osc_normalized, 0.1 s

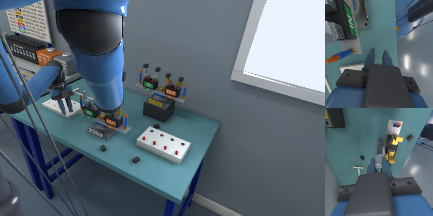R 527 92 229, 4 3 -100, -95 -32 -5, 19. L 400 304 103, -10 -32 -94, -96 29 0, 25. Base. Camera -227 -509 779, 76 35 -55, 47 -88 10

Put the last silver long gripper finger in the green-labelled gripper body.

[-0.064, 0.111, 0.026, -0.013, 0.019, -0.084, 1.00, 0.000, 0.000, 0.000, 0.000, 0.000, 0.000, 0.46, 0.000, 0.000, 0.000]
